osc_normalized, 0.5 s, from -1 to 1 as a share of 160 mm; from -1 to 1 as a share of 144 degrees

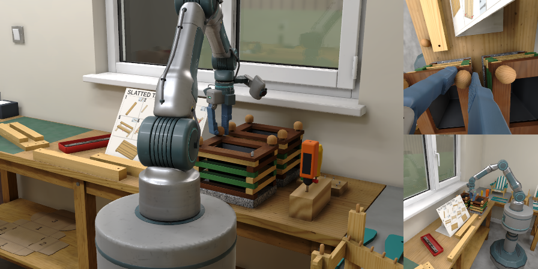R 594 -25 184, 0 0 -100, 73 -69 0, 29. Base. Camera -1107 -351 647, 94 22 -27, 23 -97 0

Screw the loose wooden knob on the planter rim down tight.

[-0.028, -0.016, -0.002, 0.000, 0.000, -0.132, 0.57, 0.000, 0.000, 0.000]
